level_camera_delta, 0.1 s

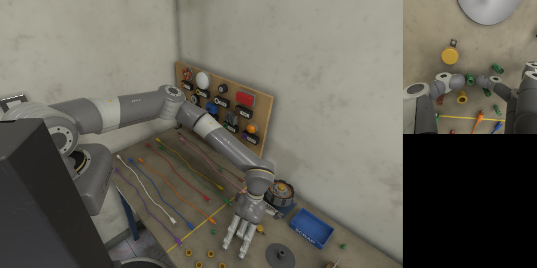R 171 786 475, -7 99 -10, -55 -12 -83, 17, tips 0 -21 157, 30 112 167, 0 19 160, -30 118 163. Base. Camera 798, 0 58 82, 100 0 0

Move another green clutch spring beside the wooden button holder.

R500488500500500500501t500500500i500509493m500501500r500505495 B500500500
